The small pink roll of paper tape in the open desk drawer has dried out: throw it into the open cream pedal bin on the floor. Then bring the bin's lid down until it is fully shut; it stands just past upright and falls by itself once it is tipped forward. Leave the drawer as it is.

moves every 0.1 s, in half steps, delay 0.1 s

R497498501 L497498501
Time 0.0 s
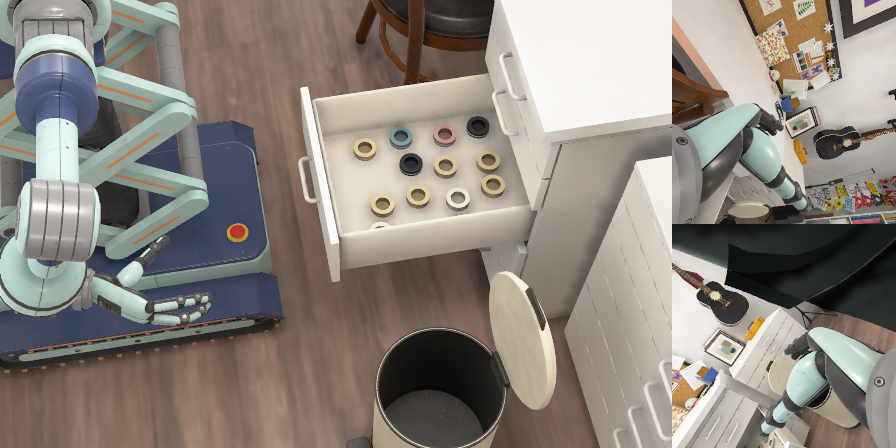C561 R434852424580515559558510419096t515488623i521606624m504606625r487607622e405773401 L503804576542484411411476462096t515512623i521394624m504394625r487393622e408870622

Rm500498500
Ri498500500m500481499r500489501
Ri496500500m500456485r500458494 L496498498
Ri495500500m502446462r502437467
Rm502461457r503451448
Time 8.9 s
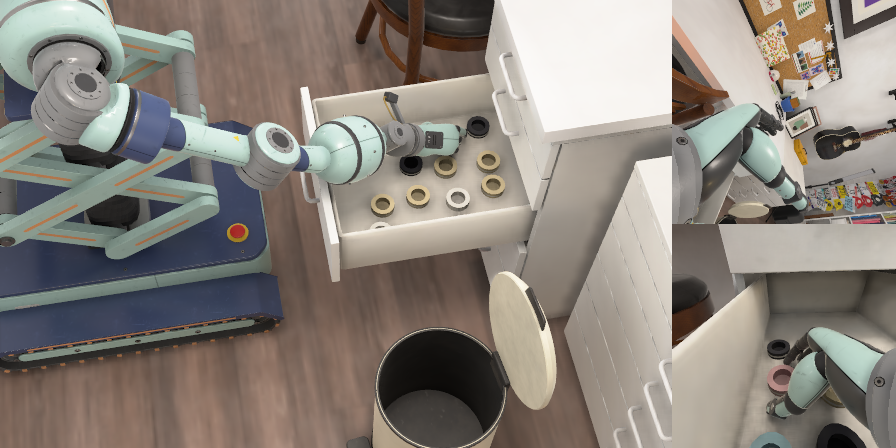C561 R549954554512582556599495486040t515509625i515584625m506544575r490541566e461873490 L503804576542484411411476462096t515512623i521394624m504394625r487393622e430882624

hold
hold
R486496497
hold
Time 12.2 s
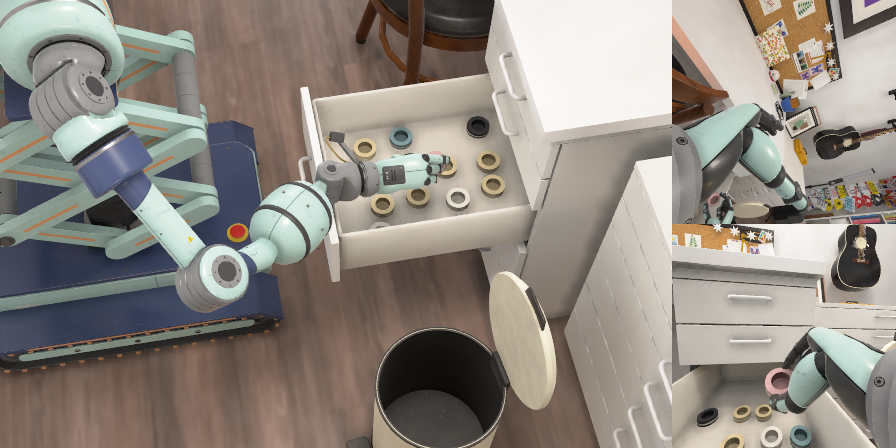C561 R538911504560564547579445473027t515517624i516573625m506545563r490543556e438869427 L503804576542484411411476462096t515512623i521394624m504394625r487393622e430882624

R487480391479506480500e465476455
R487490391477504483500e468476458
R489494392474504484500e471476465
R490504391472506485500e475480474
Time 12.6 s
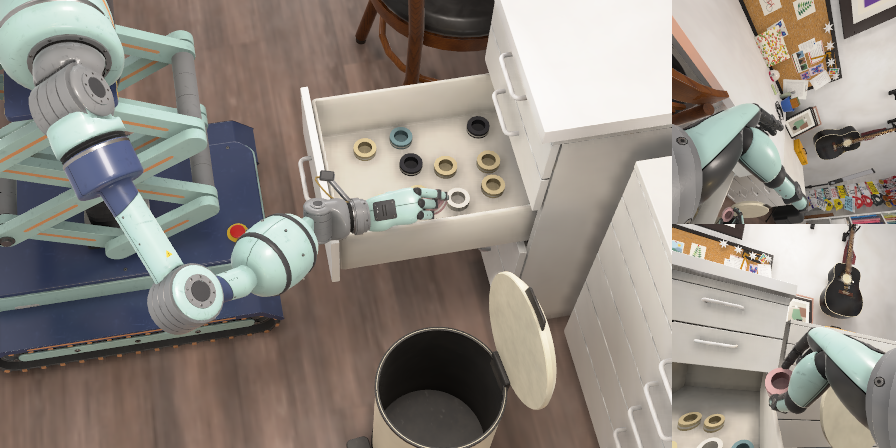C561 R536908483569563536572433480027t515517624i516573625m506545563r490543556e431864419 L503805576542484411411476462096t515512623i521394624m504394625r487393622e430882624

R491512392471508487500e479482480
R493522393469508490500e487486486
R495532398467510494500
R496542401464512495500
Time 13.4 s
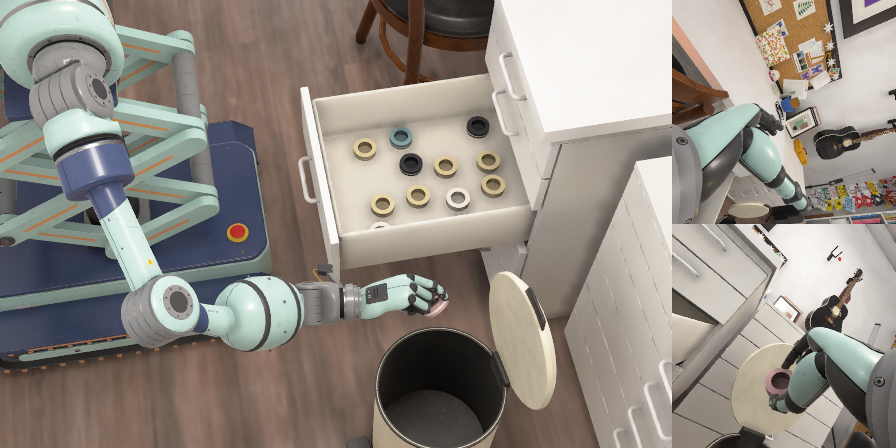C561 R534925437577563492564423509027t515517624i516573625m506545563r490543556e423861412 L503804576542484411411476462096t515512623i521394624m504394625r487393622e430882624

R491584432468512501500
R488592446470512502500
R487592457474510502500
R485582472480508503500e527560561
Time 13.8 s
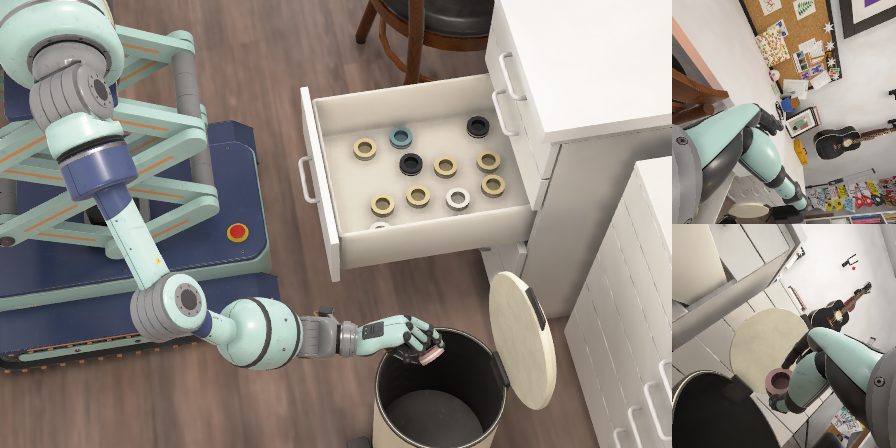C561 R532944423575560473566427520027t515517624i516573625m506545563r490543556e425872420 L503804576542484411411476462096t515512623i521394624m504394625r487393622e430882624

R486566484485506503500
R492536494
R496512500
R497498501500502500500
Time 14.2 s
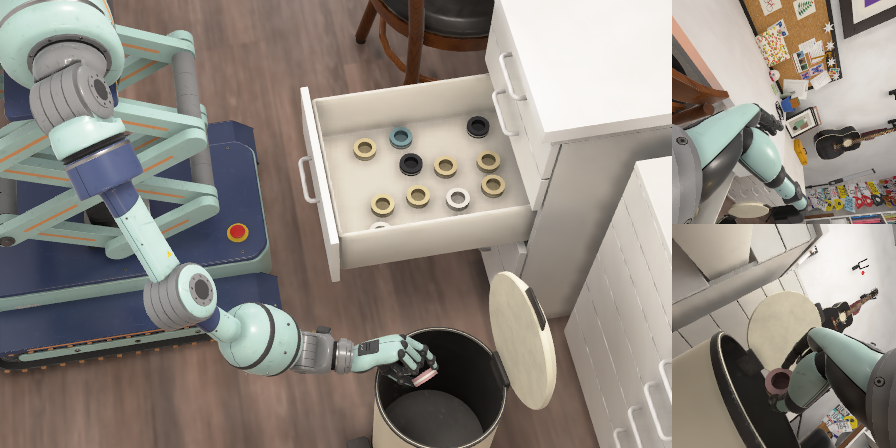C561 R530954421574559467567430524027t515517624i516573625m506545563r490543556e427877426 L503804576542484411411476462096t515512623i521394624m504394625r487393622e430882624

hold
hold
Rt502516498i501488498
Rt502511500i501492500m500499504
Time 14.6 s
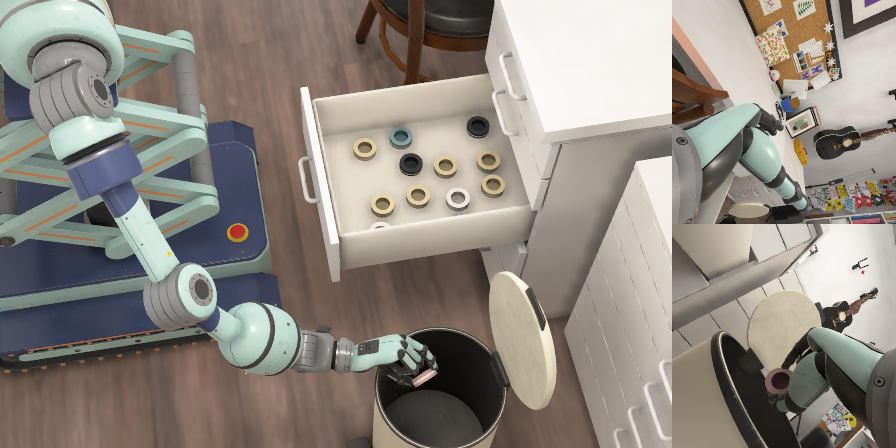C561 R530954421573559466567430523027t515517624i516573625m506545563r490543556e427878427 L503804576542484411411476462096t515512623i521394624m504394625r487393622e430882624

Rt501498502i501503502m499497521r500495512
Rt500486501i501518501m498515549r499501542
Rt499475499i502527498m498548554r498540563
Rt499477498i504523497m499563536r499562550
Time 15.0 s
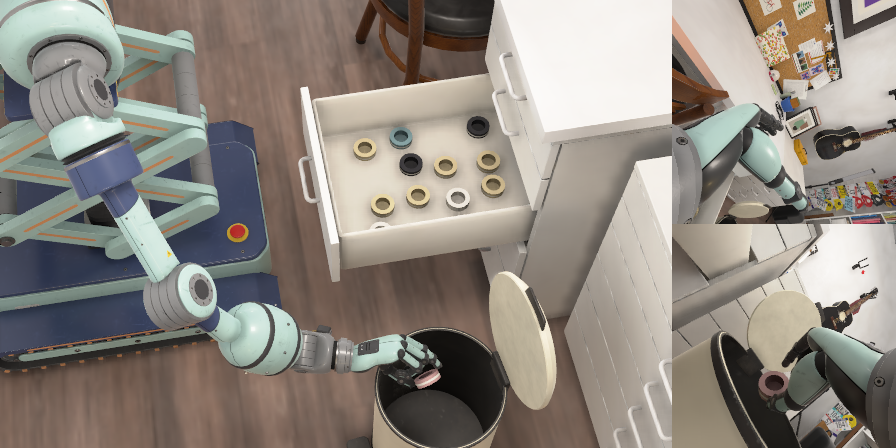C561 R530954421573559466567430523057t516504626i517592627m504560614r489546603e427878427 L503804576542484411411476462096t515512623i521394624m504394625r487393622e430882624

Rt500485498i504513498r499556520
Rt500493498i503506499r499530500
Rt500496499m500506500r499513498
Rm500502500
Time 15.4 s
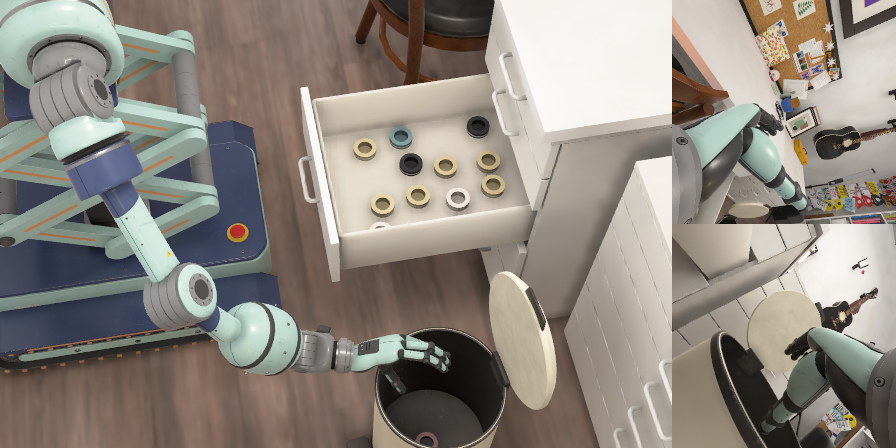C561 R530954421573559466567430523096t515489623i521606624m504605625r488603622e427878427 L503804576542484411411476462096t515512623i521394624m504394625r487393622e430882624

R499494502t500506501i500498501m500498500r500499500
R502474505497500501500t500510501i500495501m500494499r500494500
R503448511i500492501m500491500r500491500
R509422518495498502500t500506500i500494500m500495500r500495500
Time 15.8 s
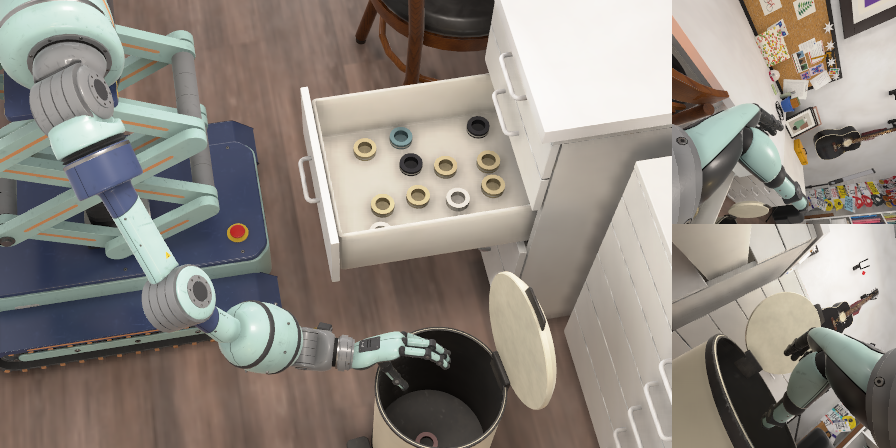C561 R530950422573559466568430524090t515496624i521601625m504601625r488601622e427876425 L503805576542484411411476462096t515512623i521394624m504394625r487393622e430882624

R515406528493498501500i500495500m500495500r500496500
R524398533493498501500t500503500i500499500m500499500r500496500
R527400539492498503500t500507501i500497501m500497500
R534406543492498503500t499500500i500498500m500497500e523466492
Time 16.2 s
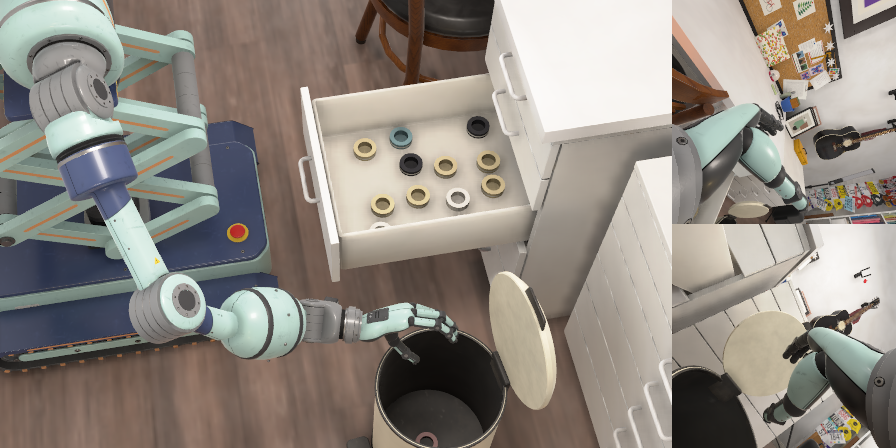C561 R534931428572559463569433528080t515501624i521596625m504596625r488595622e424866416 L503804576542484411411476462096t515512623i521394624m504394625r487393622e430882624

R543410547492496503500t500498500i500498500
R554422548492496503500
R563430549492498503500t500499500
R577442547493498501500
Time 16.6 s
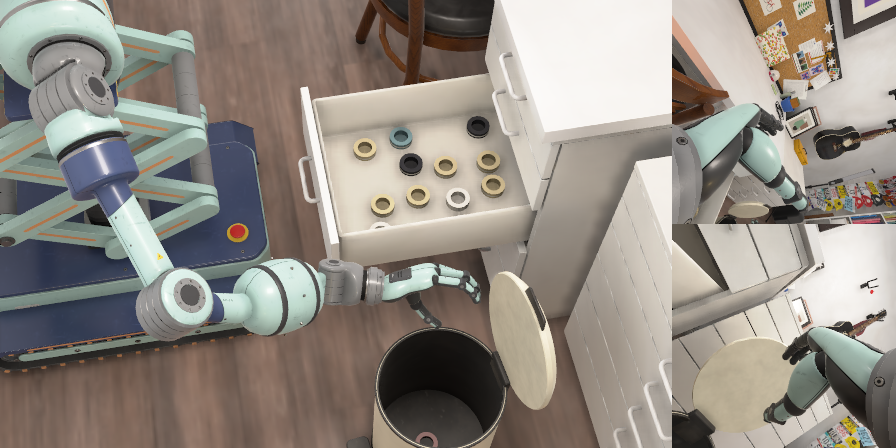C561 R545914438572558461570436533078t515500624i521593626m504593625r488594622e428859414 L503804576542484411411476462096t515512623i521394624m504394625r487393622e430882624

R587460537493498501500
R584494517495498502500e568524568
R576522497e565528575
R551538484497500501500
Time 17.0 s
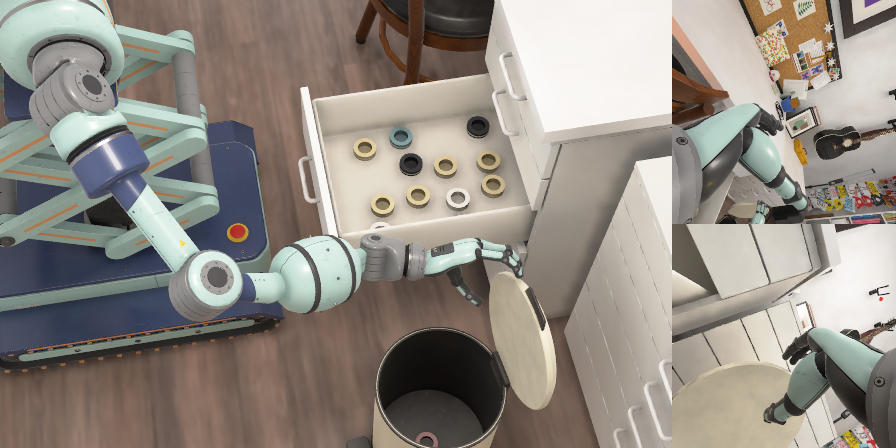C561 R565910443571557459570439537078t515500624i521593626m504593625r488594622e442862426 L503804576542484411411476462096t515512623i521394624m504394625r487393622e430882624

R526540480
R507524483
hold
hold
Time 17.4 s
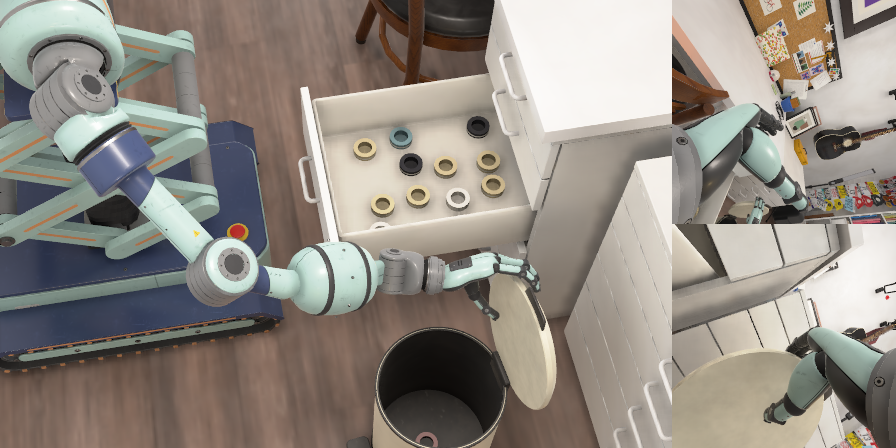C561 R569916440571557459570439537078t515500624i521593626m504593625r488594622e445865431 L503804576542484411411476462096t515512623i521394624m504394625r487393622e430882624

hold
R480498494
R461498488
R439500479
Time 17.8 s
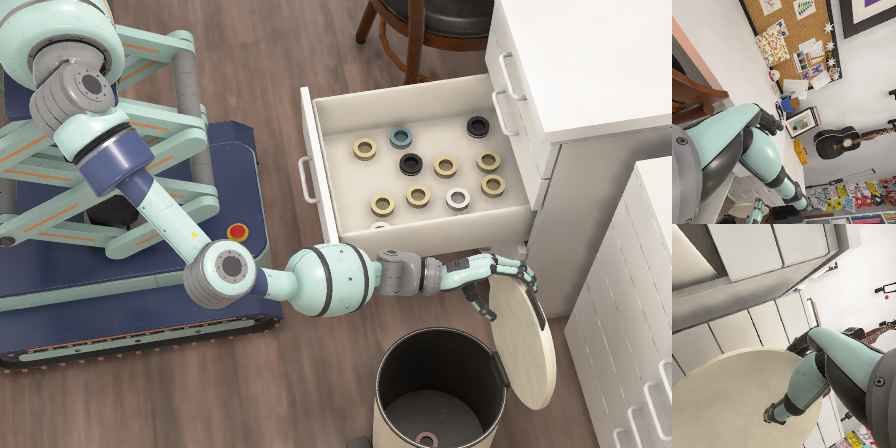C561 R565916439571557459570439537078t515500624i521593626m504593625r488595622e442864427 L503805576542484411411476462096t515512623i521394624m504394625r487393622e430882624

R423502475
R415508473
R414510475502500501500m499499500
R415514478e463486467
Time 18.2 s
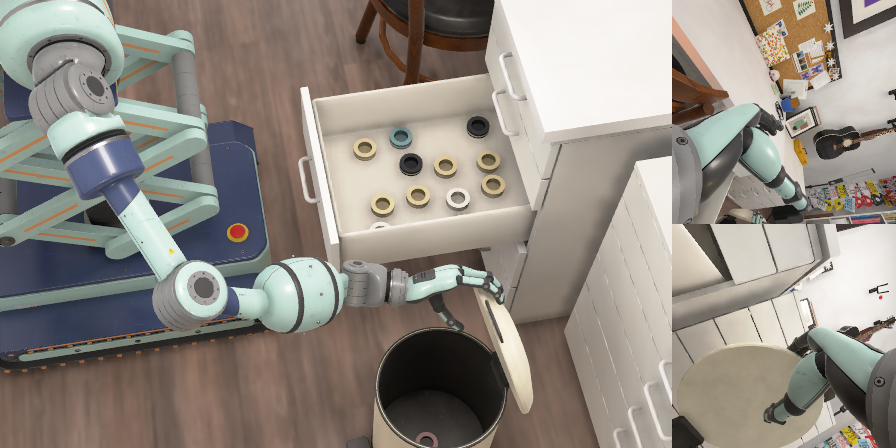C561 R548917434571557459570439537078t515500624i521594626m504594625r488594622e430861416 L503804576542484411411476462096t515512623i521394624m504394625r487393622e430882624

R415516480e467486473
R416514488501500498500e469488477
R414510496
R416504505501500498500
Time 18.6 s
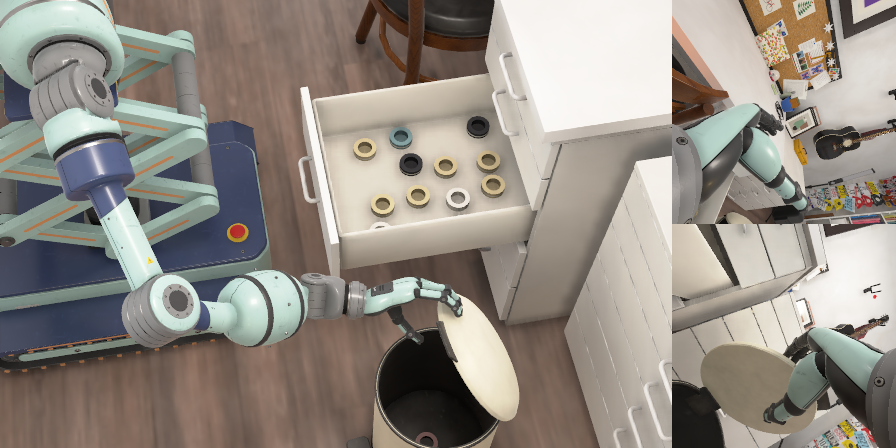C561 R533920431571557459570439537078t515500624i521594626m503593625r488594622e423857411 L503804576542484411411476462096t515512623i521394624m504394625r487393622e430882624

R419496512501498498500
R428490516503498499500
R439490518503500499500
R464492513501500498500
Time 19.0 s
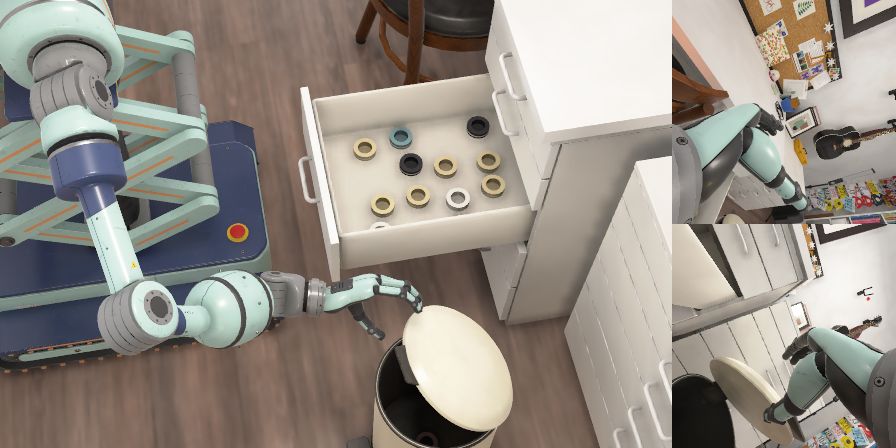C561 R515919435572557461569438536078t515500624i521594626m503593625r488594622e415851405 L503804576542484411411476462096t515512623i521394624m504394625r487393622e430882624

hold
R498498499
hold
hold
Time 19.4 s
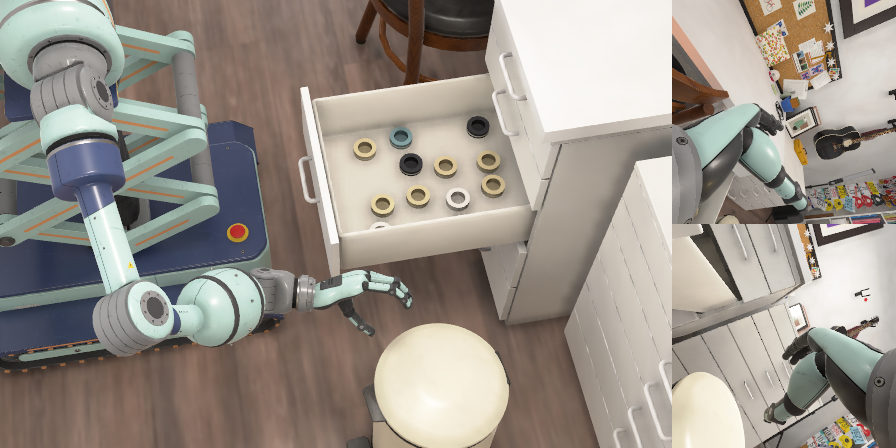C561 R514919435573557461569437537078t515500624i521594626m503593625r488594622e415850404 L503804576542484411411476462096t515512623i521394624m504394625r487393622e430882624

hold
hold
hold
hold
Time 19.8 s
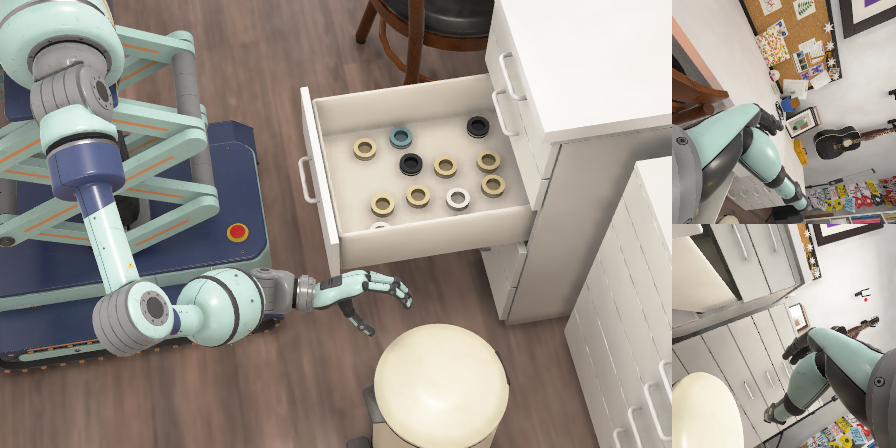C561 R514919435573557461569437537078t515500624i521594626m503593625r488594622e415850404 L503804576542484411411476462096t515512623i521394624m504394625r487393622e430882624

hold
hold
hold
hold
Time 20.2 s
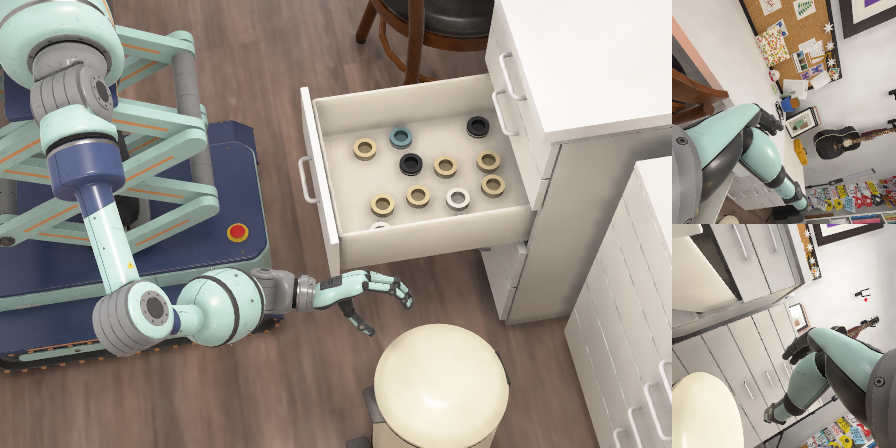C561 R514919435573557461569437537078t515500624i521594626m503593625r488594622e415850404 L503804576542484411411476462096t515512623i521394624m504394625r487393622e430882624

done
